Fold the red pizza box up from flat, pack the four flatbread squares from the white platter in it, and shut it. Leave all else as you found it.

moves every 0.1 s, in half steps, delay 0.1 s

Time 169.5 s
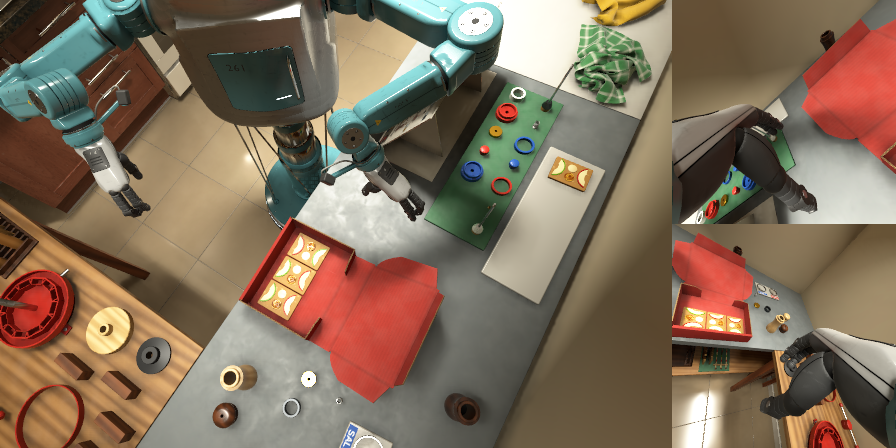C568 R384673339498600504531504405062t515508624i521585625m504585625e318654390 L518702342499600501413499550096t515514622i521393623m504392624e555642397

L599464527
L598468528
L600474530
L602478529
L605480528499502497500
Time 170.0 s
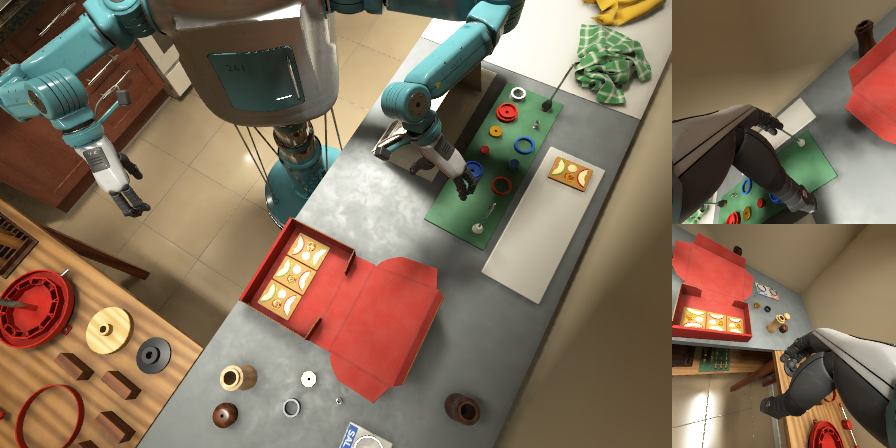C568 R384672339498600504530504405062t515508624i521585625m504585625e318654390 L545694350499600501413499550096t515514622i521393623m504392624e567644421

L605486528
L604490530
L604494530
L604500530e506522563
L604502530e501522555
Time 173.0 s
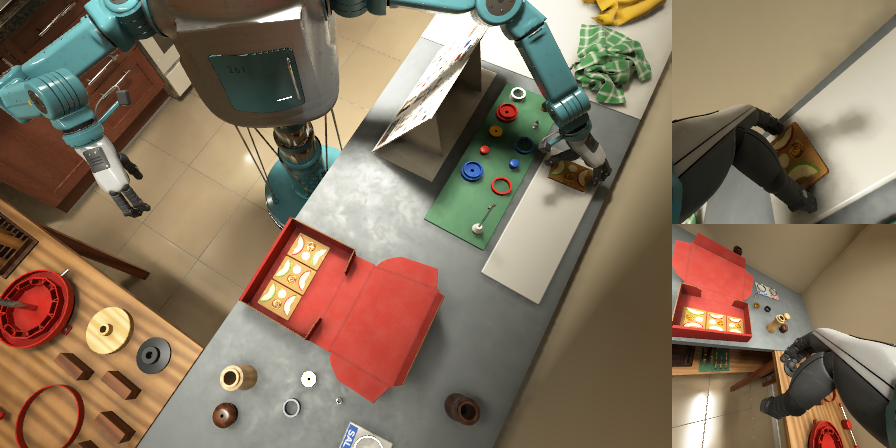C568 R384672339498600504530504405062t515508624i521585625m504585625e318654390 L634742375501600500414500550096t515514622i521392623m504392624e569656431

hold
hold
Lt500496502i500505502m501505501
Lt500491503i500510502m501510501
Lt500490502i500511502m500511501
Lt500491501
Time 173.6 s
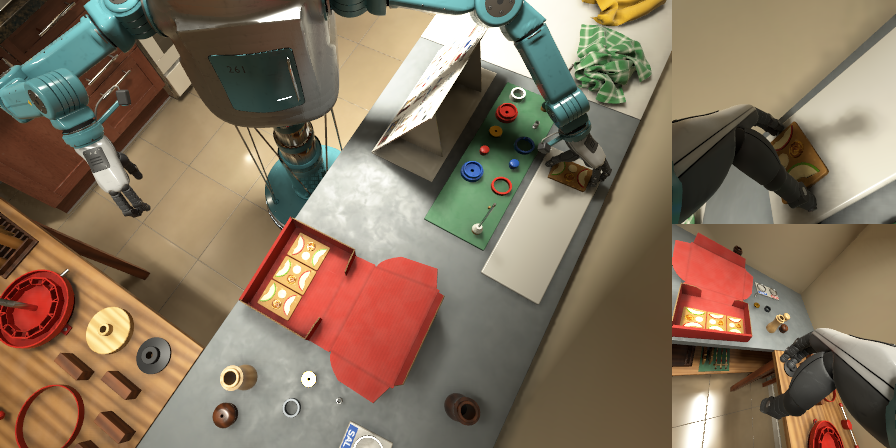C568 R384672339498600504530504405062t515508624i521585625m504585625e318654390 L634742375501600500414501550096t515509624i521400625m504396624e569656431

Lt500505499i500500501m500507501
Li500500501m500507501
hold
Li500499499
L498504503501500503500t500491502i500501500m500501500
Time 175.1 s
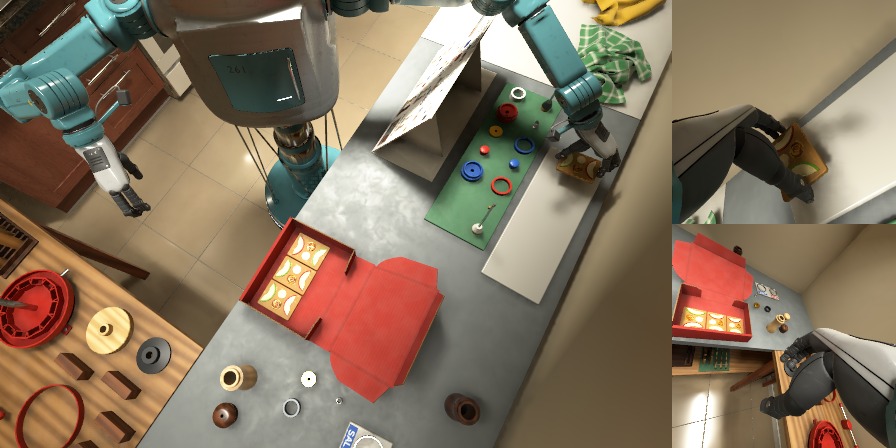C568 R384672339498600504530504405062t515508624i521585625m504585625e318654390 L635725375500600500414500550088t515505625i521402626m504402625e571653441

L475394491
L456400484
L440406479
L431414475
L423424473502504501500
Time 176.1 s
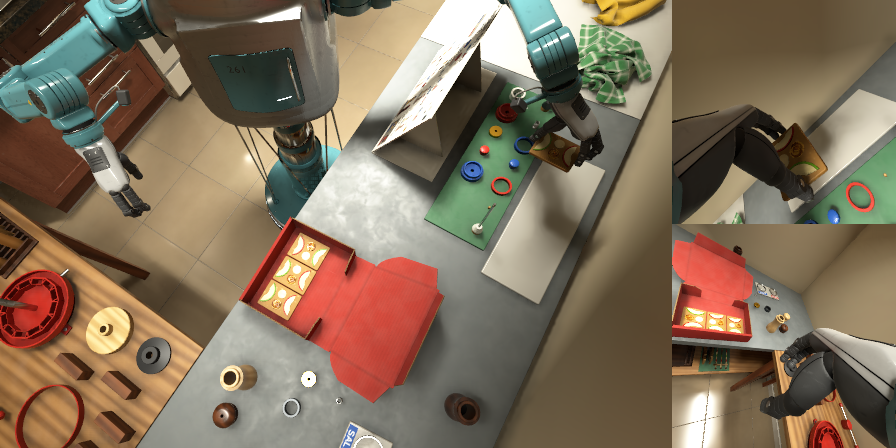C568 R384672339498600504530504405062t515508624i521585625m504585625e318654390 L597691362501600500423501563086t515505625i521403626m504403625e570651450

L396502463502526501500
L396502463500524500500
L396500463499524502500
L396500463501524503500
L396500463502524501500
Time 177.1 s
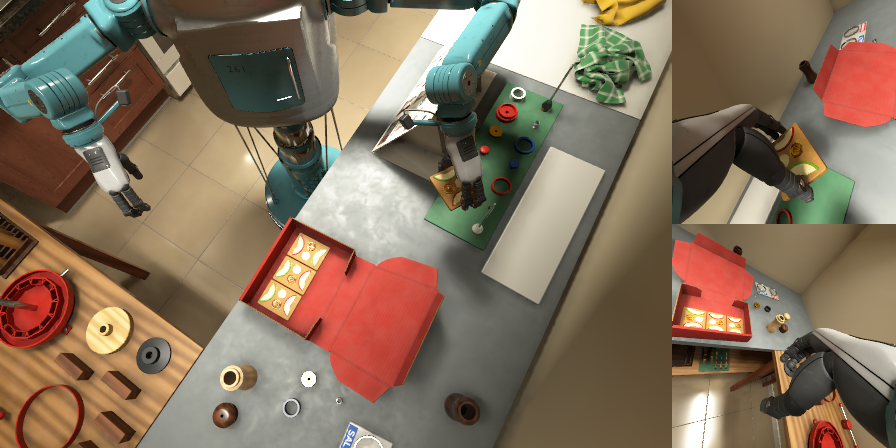C568 R384672339498600504530504405062t515508624i521585625m504585625e318654390 L542691343501600500462500593086t515504625i521403626m504403625e569647429

L406498476500540500500e489488453
L411496480499540502500t500497500
L417494481499538502500
L421494483502538501500
L422494484502540501500i500503500m500503500
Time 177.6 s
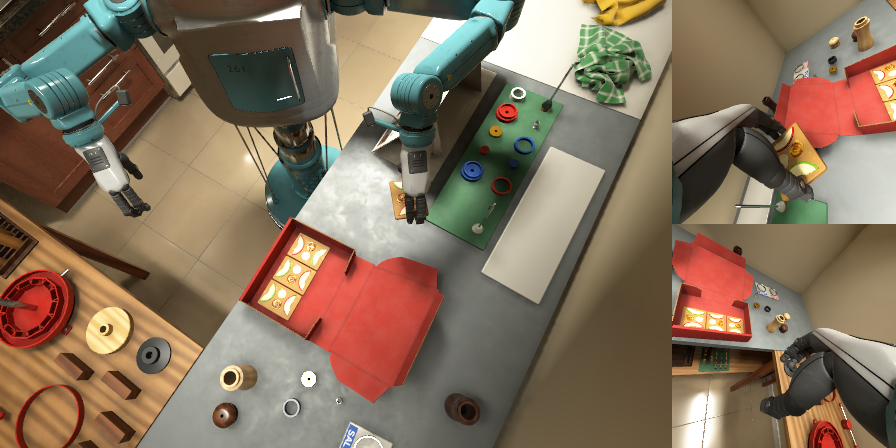C568 R384672339498600504530504405062t515508624i521585625m504585625e318654390 L518690337501600500497500600086t515504625i521403626m504404625e566645417

L422494484499540502500t499496501
L422496484499538502500
L422496484500538500500t500495501m500503500e478486456
L422494484500538500500e472486451
L424494483500538500500
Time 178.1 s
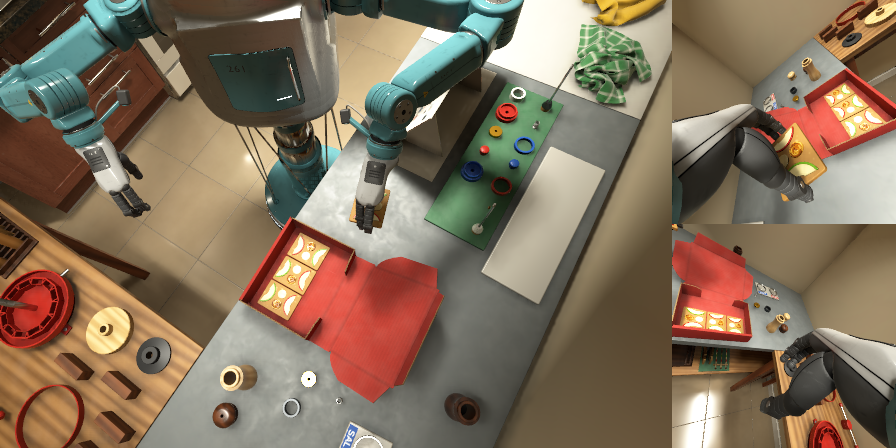C568 R384673339498600504530504405062t515508624i521585625m504585625e318654390 L498689333501600500532500595085t515504625i521404626m504404625e560642405

L422496484499540502500
L424494485499540502500
L424494485500538500500
L422496484500538500500
L422496484499538502500
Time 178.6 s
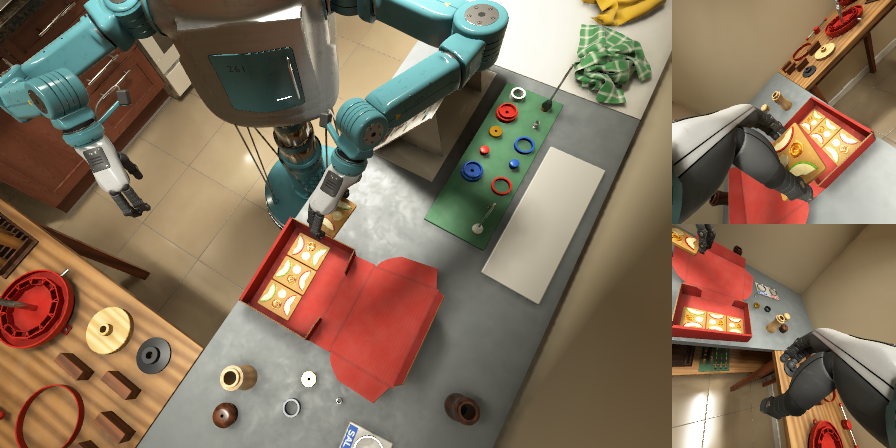C568 R384672339498600504530504405062t515508624i521585625m504585625e318654390 L477688329500600500564500577085t515504625i521404626m504404625e550642392

L422494484499538502500e448498451
L422494484500538500500e446496454
L422494484500538500500e438502452
L422494484500538500500e434508454
L424498485500540500500e433510460
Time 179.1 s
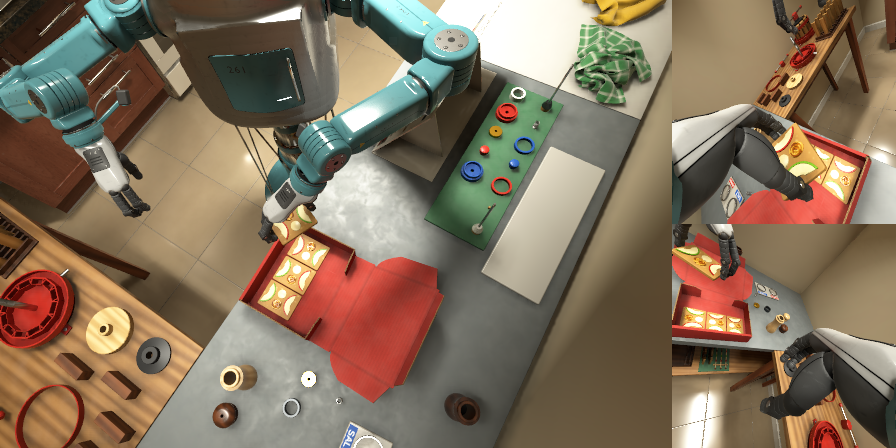C568 R384673339498600504530504405062t515508624i521585625m504585625e318655389 L457686325500600500586500551084t515504625i521404626m504405625e535643379

L425494484499538502500e426508460
L427496485499536502500e424510464
L435498487500532500500e428508471
L460496492498520499500
hold
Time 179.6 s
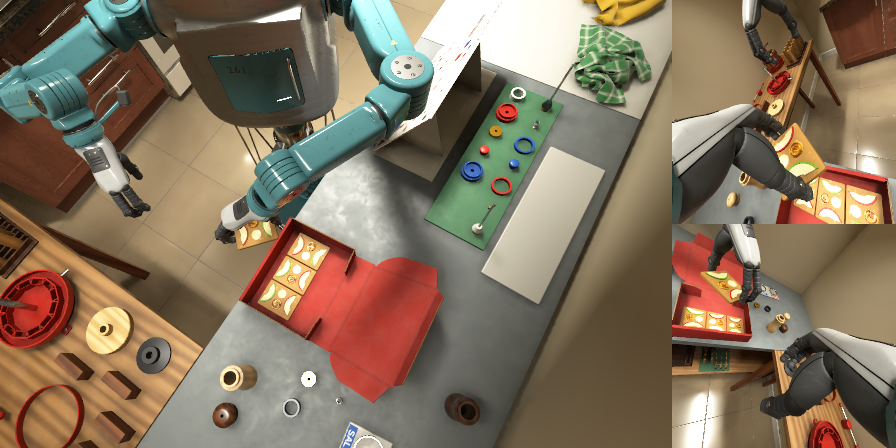C568 R384672338498600504530504405062t515508624i521585625m504585625e318654390 L440685321500600500597500523084t515504625i521404626m504405625e517644371

L502500501
L503500499499500502500
hold
hold
B501498502
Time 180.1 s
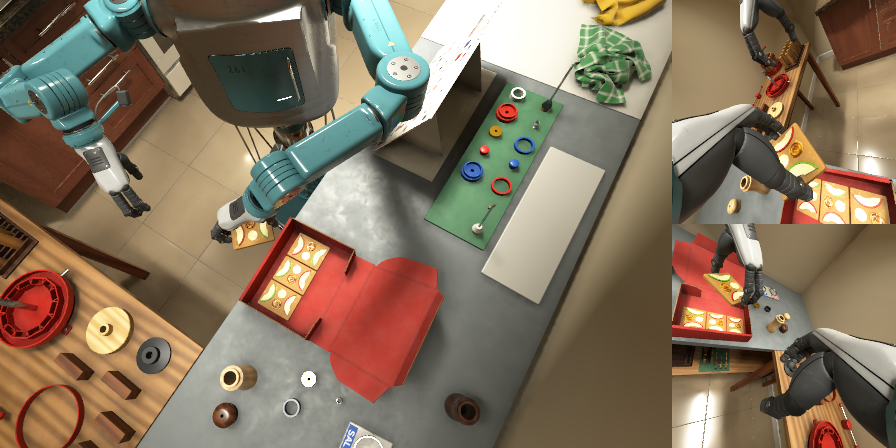C568 R384673339498600504530504405062t515508624i521585625m504585625e318654390 L440685321500600499597501523084t515504625i521404626m504405625e517645371

L500500500 B502493509
B505485518
L497502498501500498500 B508477528
B511470537
L498500499 B513464545
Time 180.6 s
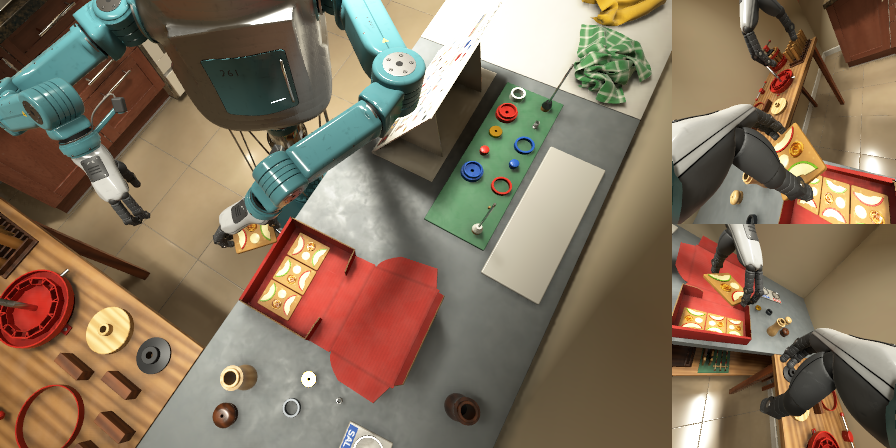C568 R384672331498600504538504408062t515508624i521585625m504585625e314654376 L441685318500600500595500531084t515504625i521404626m504405625e514645374

B515458552
B518452559
B520448565
B522444570
B523441574
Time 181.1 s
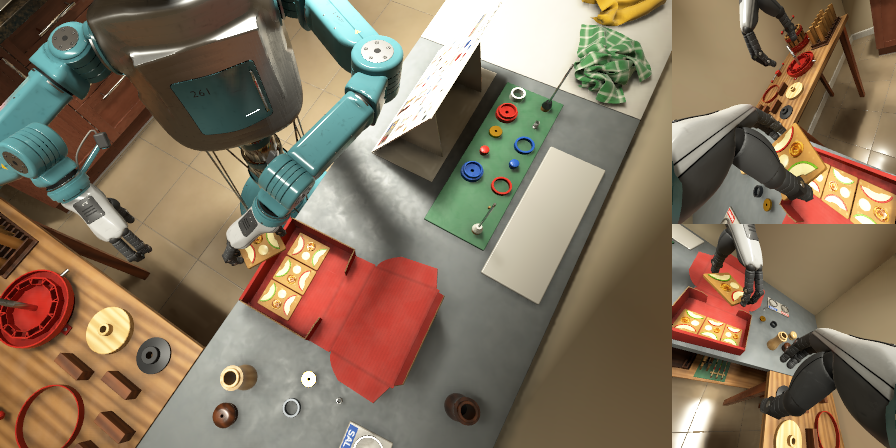C568 R388672310497600503559504419062t515508624i521585625m504585625e309654338 L447685311500600500585500552084t515504625i521404626m504405625e504645382

B524439578
B525438579
B525437579
B525438578
B524440577
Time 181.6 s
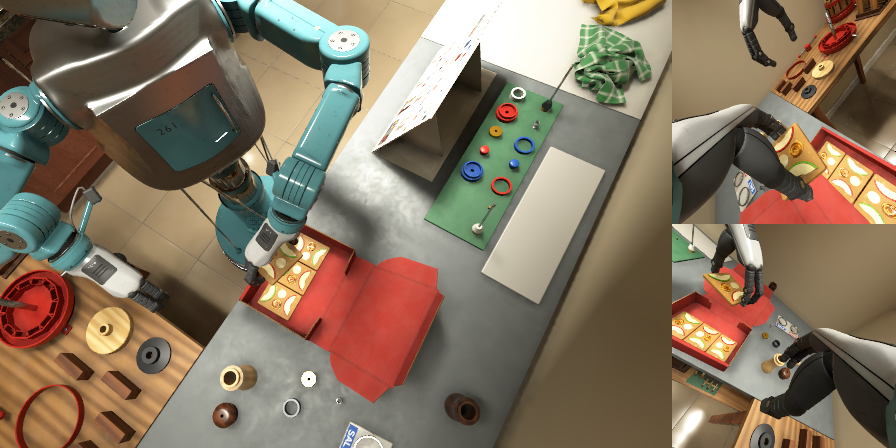C568 R400672285496600502580504441062t515508624i521585625m504585625e317654288 L456685304500600500566500575084t515504625i521404626m504405625e490645389

B523442574
B522445569
B520449564
B517453558
B515459551
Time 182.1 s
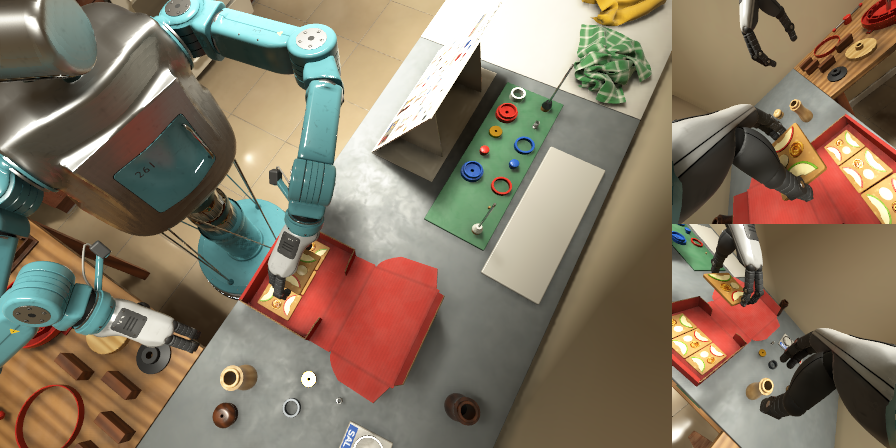C568 R417673267496600501593505463062t515508624i521585625m504585625e336654249 L466685300500600500544500590084t515504625i521404626m504405625e476645391

B513465543
B510472535
B507479527
B504487517
B502494507
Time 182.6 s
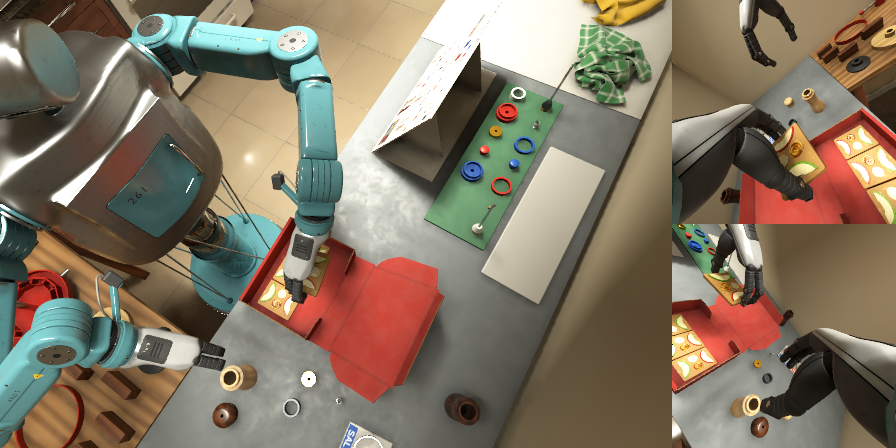C568 R426673261496600501597505475062t515508624i521585625m504585625e348654232 L471685299500600500533500595084t515504625i521404626m504405625e469645391

hold
hold
hold
hold
hold
R500502500 L500502500
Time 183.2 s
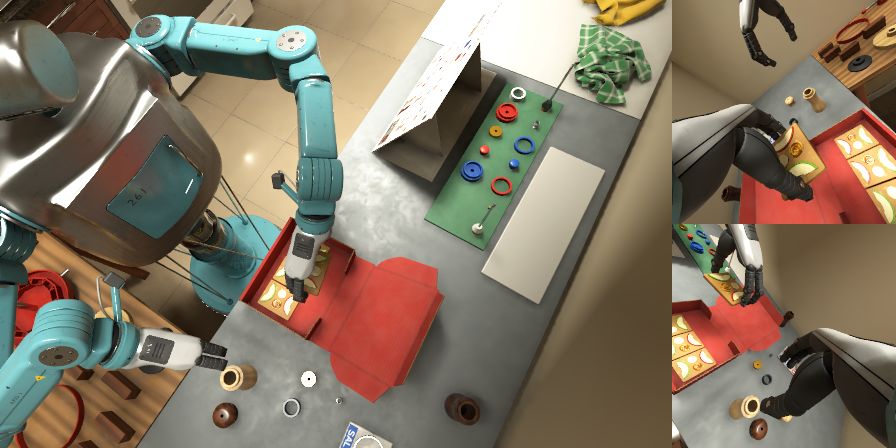C568 R426672261496600501597504475062t515508624i521585625m504585625e348654232 L471685299500600500532500595084t515504625i521404626m504405625e469645391

R500514500e507524500 L500514500e503540495
R501530498e514548500 L500530500e505576492
R503546499e515564498 L503546499e506594490
R503554499e513566499 L504554498e505594489
R500556500e511564497 L500556500e504588490
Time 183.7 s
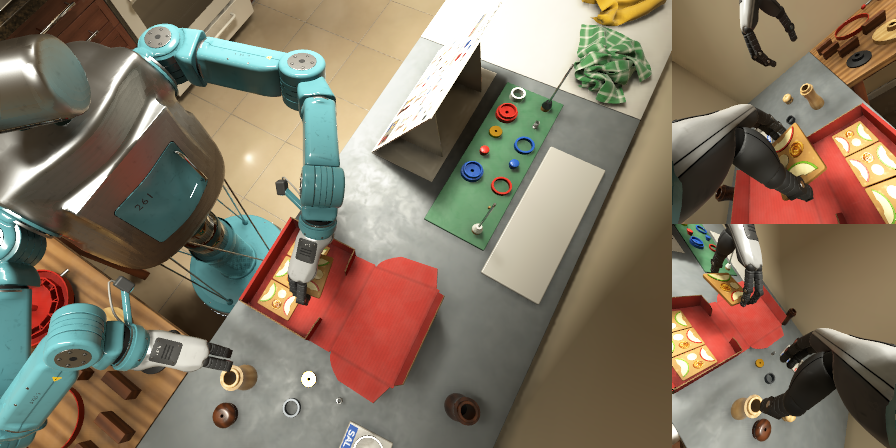C568 R427682261496600501597504475062t515508624i521585625m504585625e350666231 L471694299500600500532500595084t515504625i521404626m504405625e470663389

R500546500e511556497 L500546500e505574492
R500540500e512550496 L500540500e507564493
R500542500e512554496 L500544500502500501500e507566493
R500544500e512556496 L500544500e505568492
R500540500e514552497 L498540499e505566492
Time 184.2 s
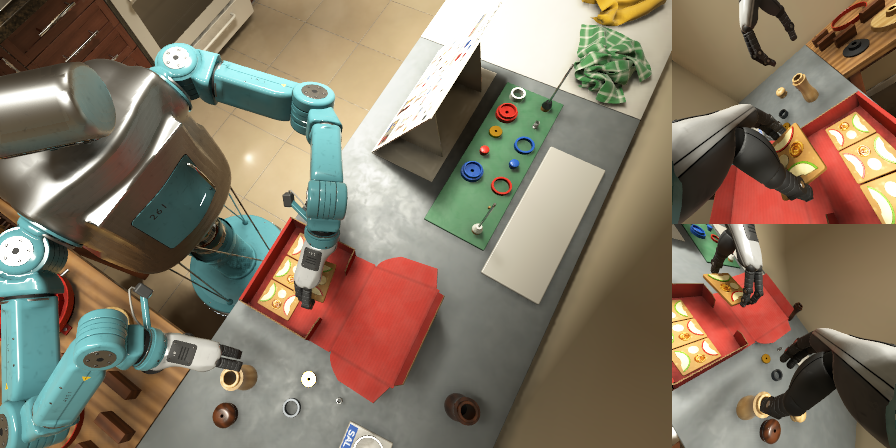C568 R427694261496600501597504475062t515508624i521585625m504585625e353681230 L471707299500600501532500595084t515504625i521404626m504405625e472681387

R499534502e515548495 L497534501e505564492
R499524502e518542495 L499522502e506556490
R497510501e514526497 L499508502498500499500e501536491
Le499514497
hold
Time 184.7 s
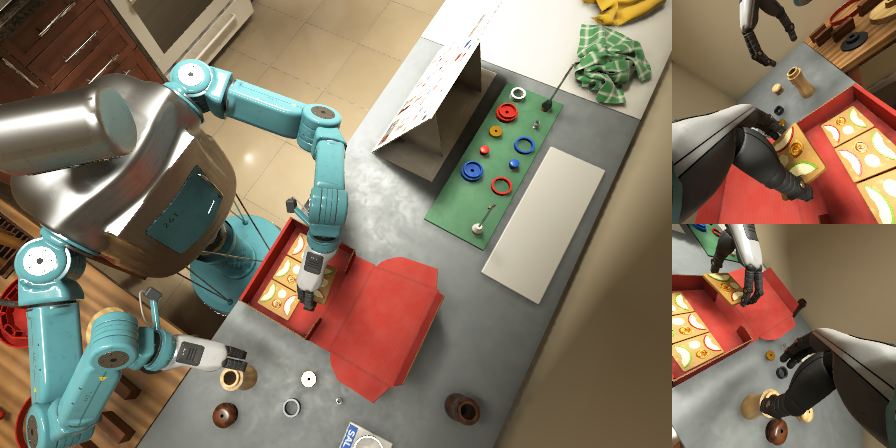C568 R426698261496600501597504475062t515508624i521585625m504585625e356690230 L471711299500600500532500595084t515504625i521404626m504405625e473693385

hold
hold
hold
Le504490505
Le510470514
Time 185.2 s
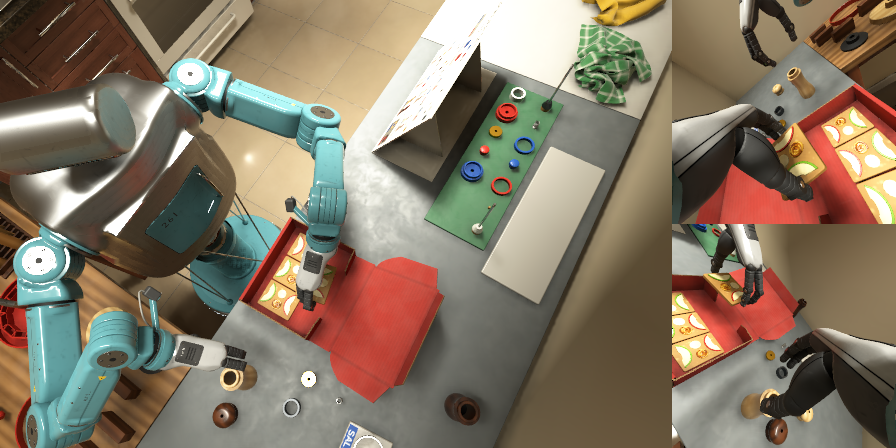C568 R426699261496600501597504475062t515508624i521585625m504585625e356690230 L471711299500600500532500595084t515504625i521404626m504405625e473692385

Le514454518
Le514446523
L500500500e512446519
Le508446514
Le504446512
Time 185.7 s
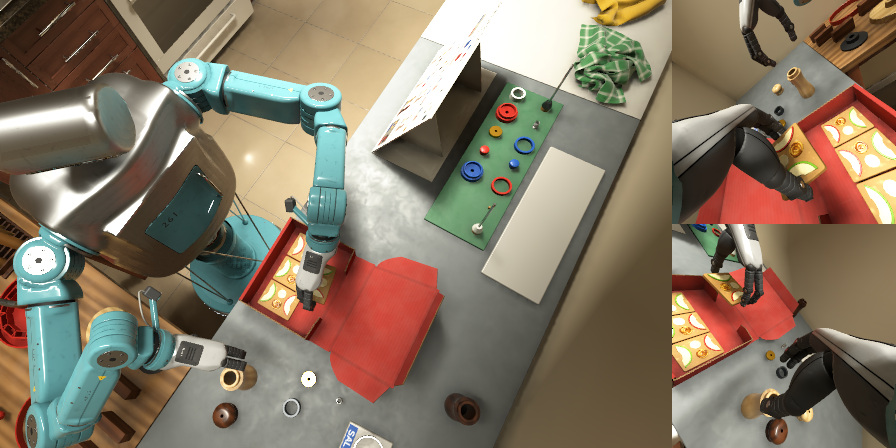C568 R426699261496600501597504475062t515508624i521585625m504585625e356690230 L471711299500600500532500595084t515504625i521404626m504405625e476679390

Le503444511
Le500456507
hold
hold
hold
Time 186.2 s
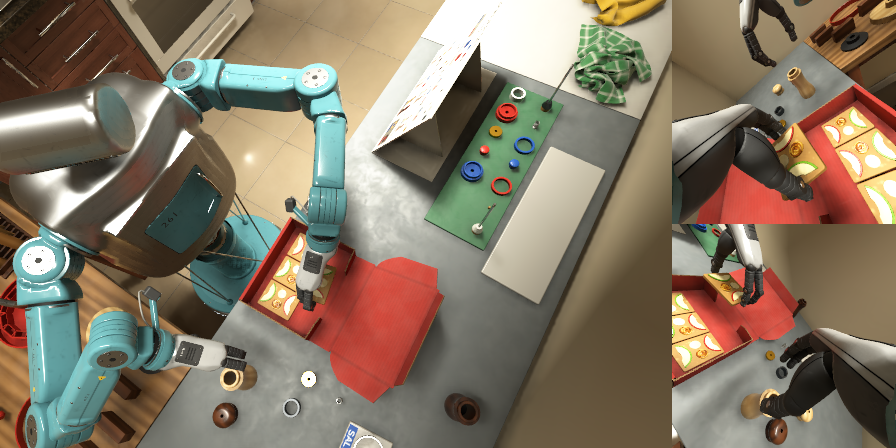C568 R426699261496600501597504475062t515508624i521585625m504585625e356690230 L471711299500600500532500595084t515504625i521404626m504405625e476670392

hold
hold
Re487478494 L500500500
Re474456488
Re473450490
Re474452493
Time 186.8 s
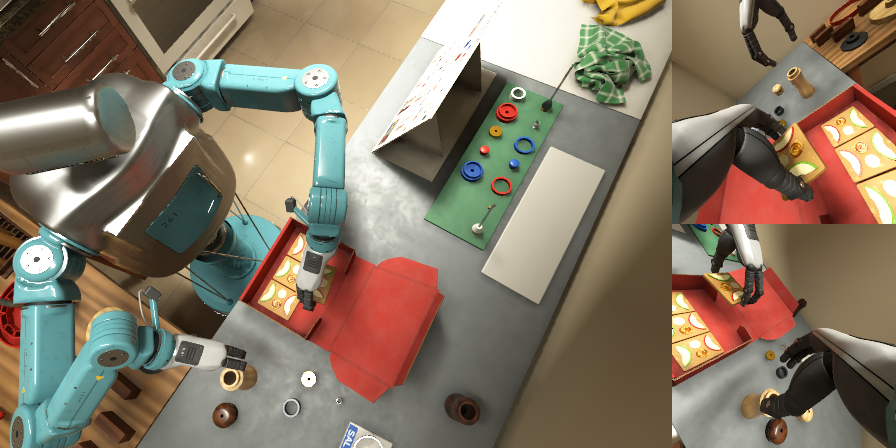C568 R426699261496600500597504475062t515508624i521585625m504585625e352683228 L471712299500600500532500595084t515504625i521404626m504405625e476671392

Re474452496
Re478456498
Re481458500
Re483460501
Re487470501
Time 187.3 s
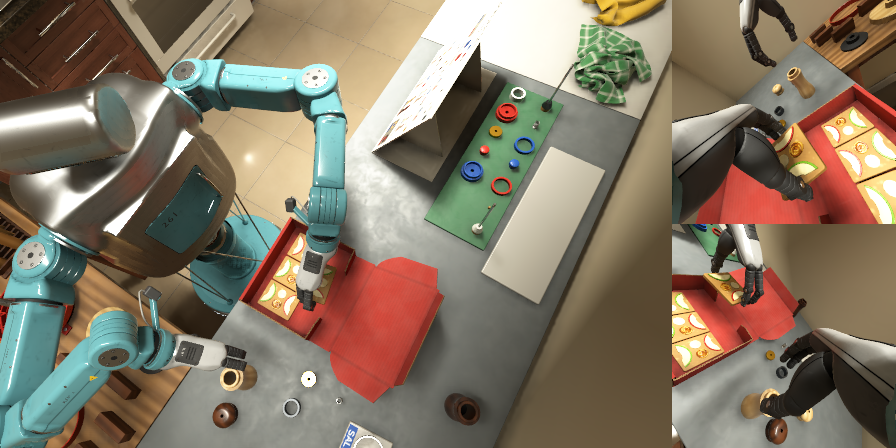C568 R426699261495600500597504475062t515508624i521585625m504585625e346671227 L471711299500600500532500595084t515504625i521404626m504405625e476671392

hold
hold
hold
L503534502500510500500
L505568503500522500500
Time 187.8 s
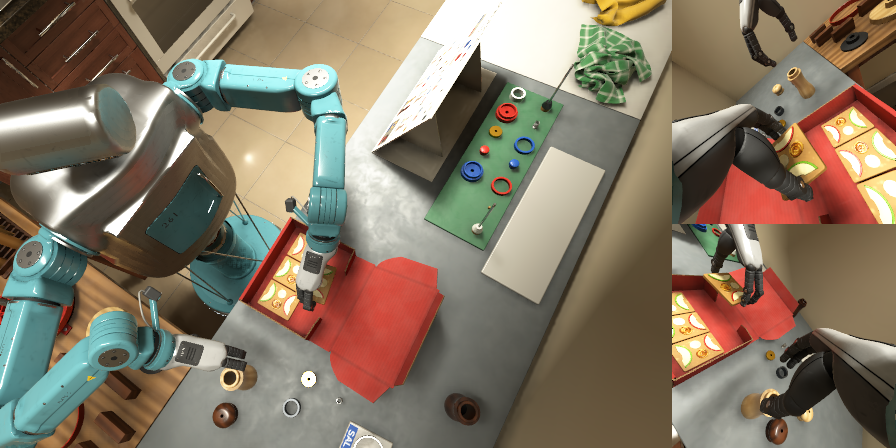C568 R426699261496600501597504475062t515508624i521585625m504585625e346670227 L471714299500600500535500594084t515504625i521404626m504405625e477672392

L506588502502526501500e497550486
L506588502500524500500e495546485
L502586501500514500500e495544492
L499582502500502500500
L501566498
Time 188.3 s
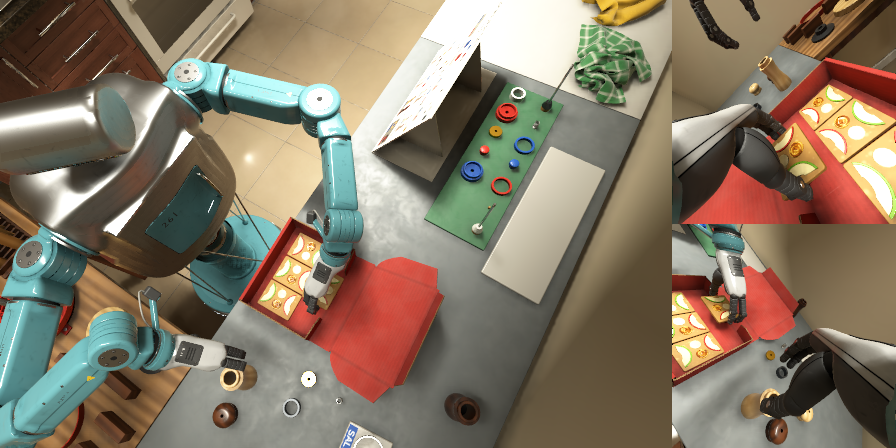C568 R426699261496600501597504475062t515508624i521585625m504585625e346670227 L472738299500600500549500587084t515504625i521404626m504405625e476685389

L504548498
L496530502
L485518509
L481506512
L482502510
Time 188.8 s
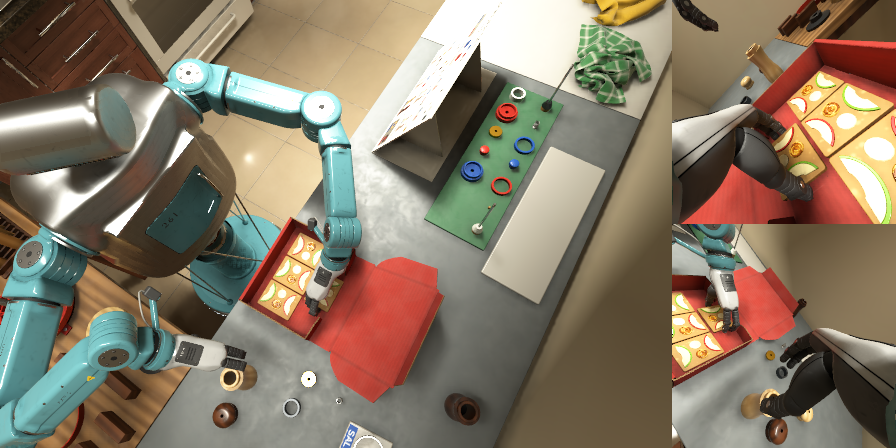C568 R426699261496600501597504475062t515508624i521585625m504585625e346670227 L470744300500600500548500588084t515504625i521405626m504405625e475689390

L490502508
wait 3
Lt500498500i500501500m500501500
Lt500499500i499500500m500501500
Lt500501500i500499500m500499500
L498502499t500502500i500498500m500498500
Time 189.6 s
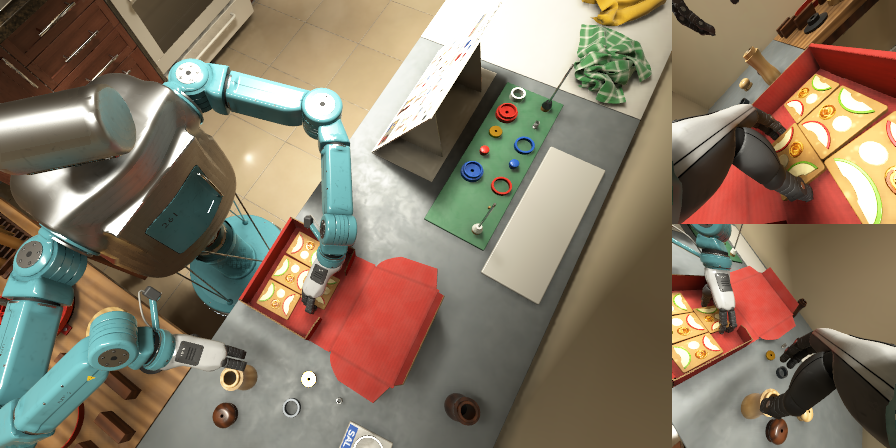C568 R426699261496600501597504475062t515508624i521585625m504585625e346670227 L469744301500600500548500588086t515505625i521404626m503404625e476689392

Lt500502500i501497500m500497500
Lt500502500i500497500m500496500
Lt500506498i500494498m501488500
Li500494498m501487500
Lm501488500
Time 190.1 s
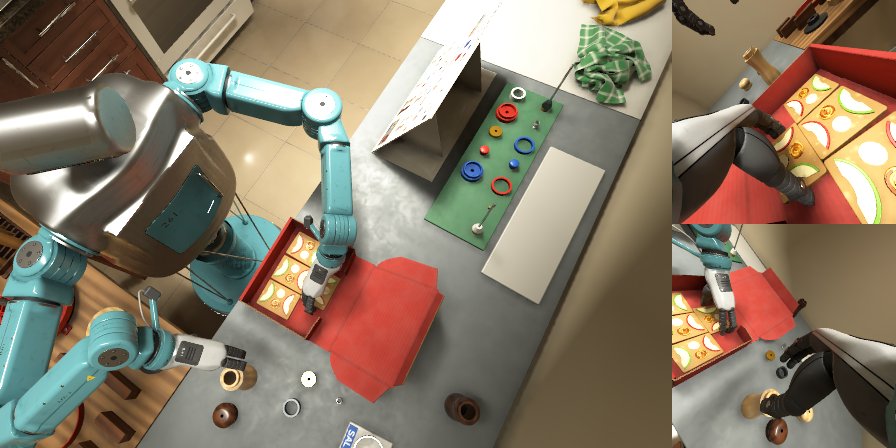C568 R426699261496600501597504475062t515508624i521585625m504585625e346670227 L468744301500600500548500588096t515510623i521397625m504395625e476689392

Lm501493500
hold
Lt501500500
Lm500501500
Lm500502500
Lm500503500
Lm500503500
Lm500504500
Lm500504501
hold
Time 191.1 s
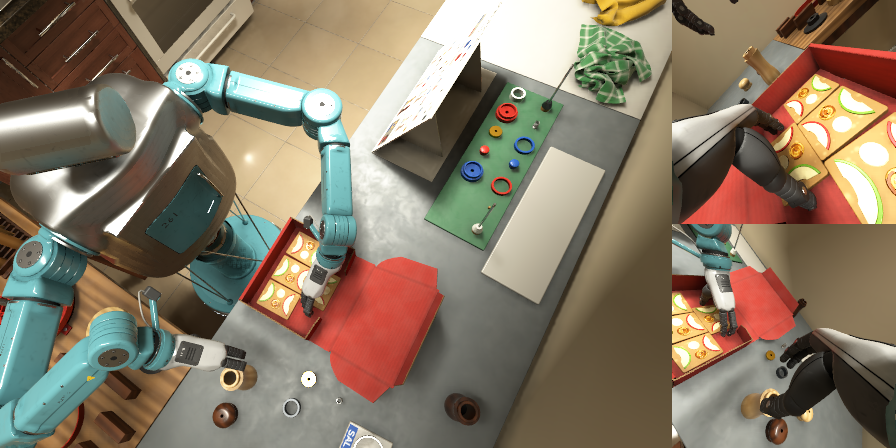C568 R426699261496600501597504475062t515508624i521585625m504585625e346670227 L468744301500600500548500588096t515512623i521395624m505392625e475689391

Lm500503501
Lm499504501
hold
hold
hold
hold
hold
Lm500503500
hold
hold
hold
hold
hold
Lm500502501
hold
hold
hold
hold
hold
hold
Lm501502500
hold
Lm501501500
hold
Lm500501501
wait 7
L500500500
L500486500
L498460499
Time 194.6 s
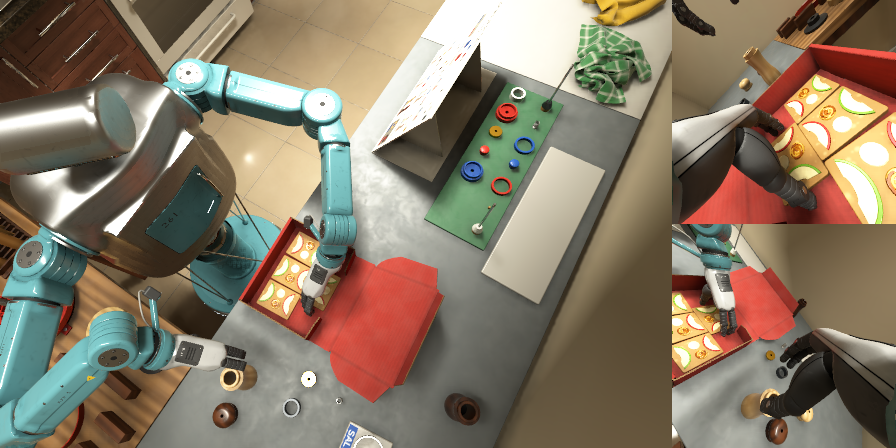C568 R426699261496600501597504475062t515508624i521585625m504585625e346670227 L468743301500600500548500588096t516512623i521395624m504394626e476689392

L500434500m500499499e504460500
L510422504e505454503
L517424506e504460505
L525436509e503470502
L522456507
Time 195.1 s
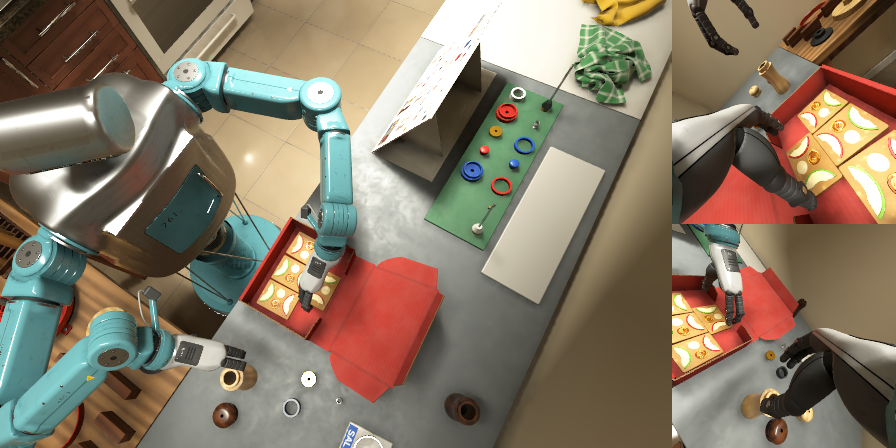C568 R426699261496600501597504475062t515508624i521585625m504585625e346670227 L471726302500600500548500588096t516512623i521395624m504394625e477679392

L511480505
hold
hold
hold
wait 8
R521508497494486494500t500504500i500497500m500498500 L516498505494500494500t500494502i500499500m500502500
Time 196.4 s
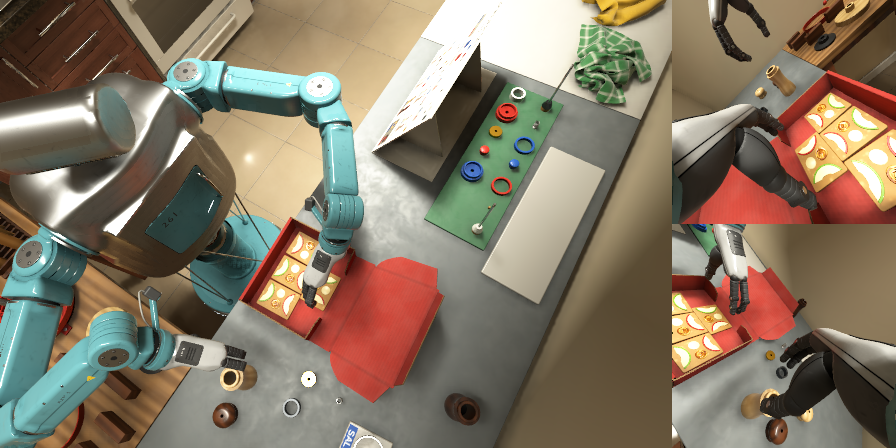C568 R426699261496600501597504475062t515508624i521585625m504585625e346670227 L473722303500600500548500588096t516512623i521395624m504394625e477678393

R541516495489472488500t500505500m500499500 L531498510490500489500t500487501i500504501m500508500
R552522493485468486500t501513499i500492500m500496499 L540498516487498487500t500483501i500510501m500513500
R550522491486468484500t500502500i500498500m500499500 L542500517487498487500m500513500
R550522491486466484500t500510499i500493500m500495500 L542498517485498486500t499488500i500509500m500513500
R550520491486466484500t499495500i500502500m500499500 L541498514485498486500t499495500i500511500m500512500
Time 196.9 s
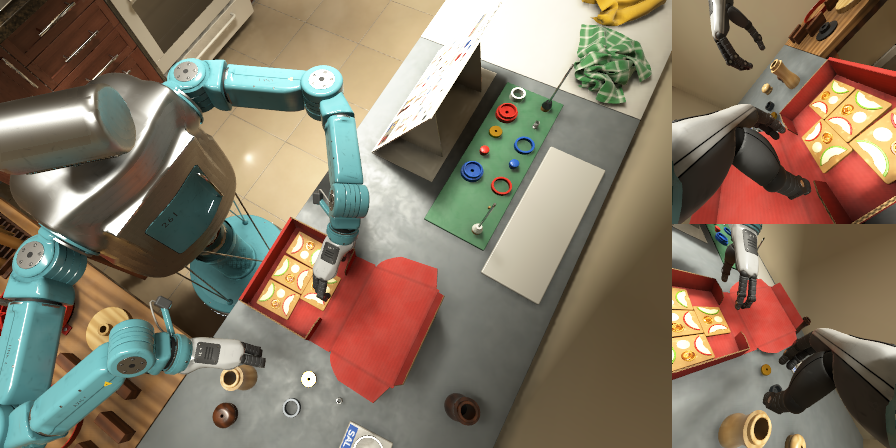C568 R438703259507599491600493500050t516516624i521580625m504583625e348674227 L482722306510599490548504588074t516495624i521404625m504407625e478679401

R550520491486466484500m500499500 L543500515485498486500t500495500i500513500m500505500
R549520490486468484500 L543500518485498486500t500497500i500506500m500505500
R548522492488468485500 L543498518485500486500t500497500i500505500m500503500
R548522492487466487500e517510503 L544498516484500488500t500493500i500504500e499506532
R549522490485466486500 L544500516485498486500t500499500i500502500
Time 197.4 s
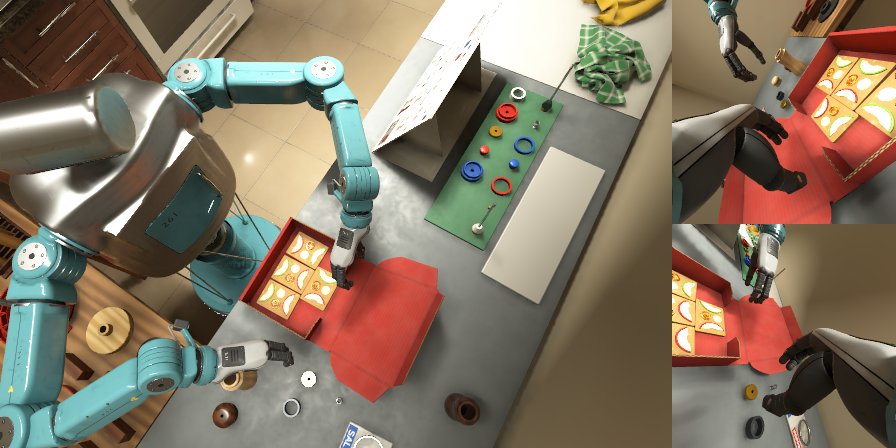C568 R451708256524596484593482531054t514512624i521581625m504581625e352678228 L494721310522595477548510587056t515488624i521417625m504417625e478682409

R551522490486466484500 L543500518485498486500t500493500i500505500m500503500
R549522490486468484500 L542500517485498486500t500502500i500500501m500501500
R550520489486468484500 L543500515485498486500i500499500
R550522489486466484500 L543500515485498486500i500498500
R550522489486466484500 L544500516485498486500
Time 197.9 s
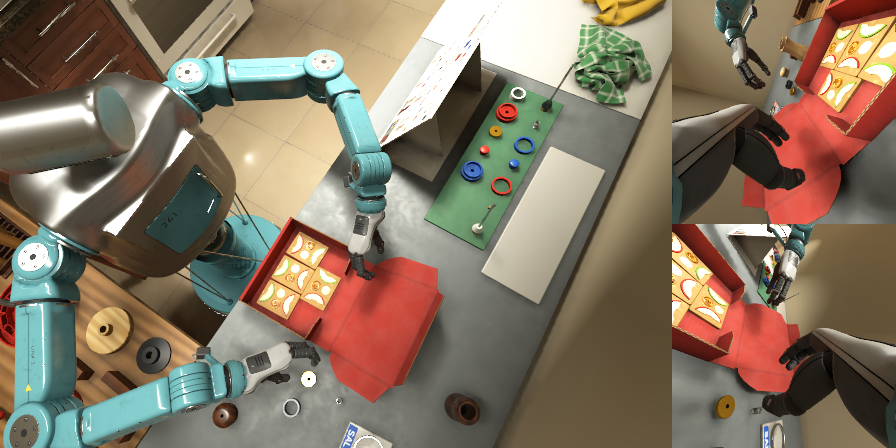C568 R465714254542589482576476560054t514512624i521581625m504581625e359683229 L505721313535587465548516586052t515486624i521419626m504419625e477685416

R549522490484466485500 L543500515485498486500
R549522490484466485500 L539500513487498487500
R550522489486466484500 L536500513487498487500
R547520489487470487500 L535500512488498490500
R530512493489480491500 L522502509493500493500
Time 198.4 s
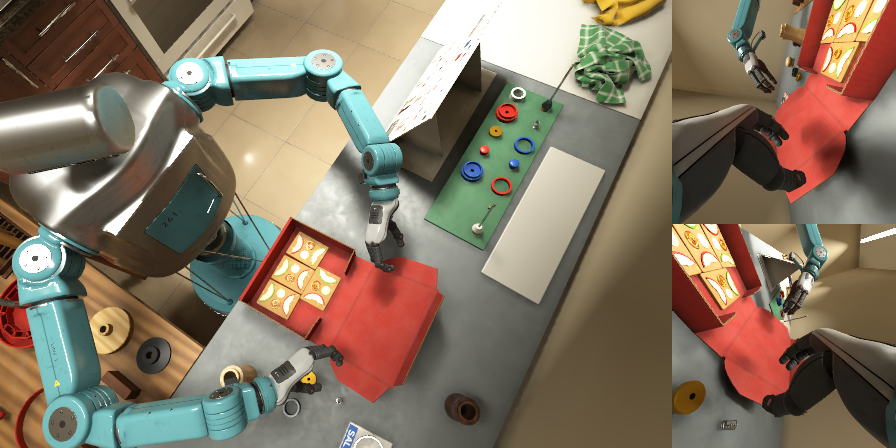C568 R479719251558580488551476583054t514512624i521581625m504581625e371691235 L516720317545577455548521585054t515487624i521418625m504419625e475690421

hold
hold
hold
hold
R513532491509496494500 L514530492490506505500
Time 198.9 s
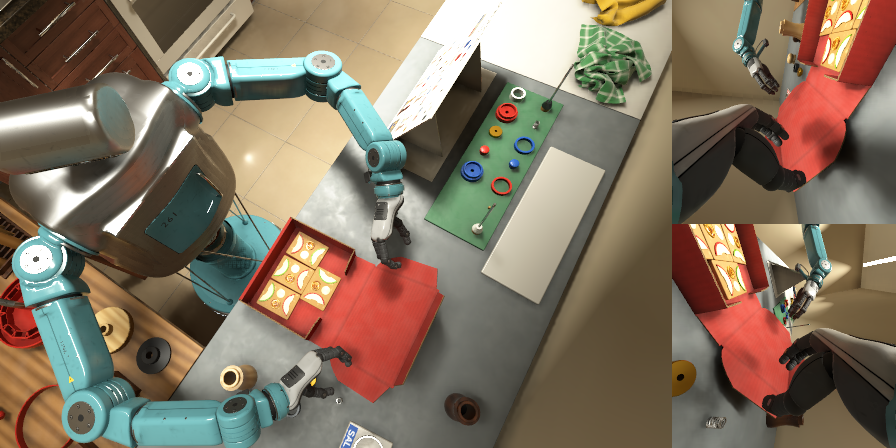C568 R482720250561578488545478586054t514512624i521581625m504581625e373692235 L518721317547575454549522584054t515487624i521418625m504419625e475691421

R526562481519490488500 L528560485480510509500
R533580481522488488500 L534578479477512509500
R534568491517488487500 L528568475479512508500
R531542515513492491500 L504544467484508507500
R528518534505498496500 L485518460e497512467
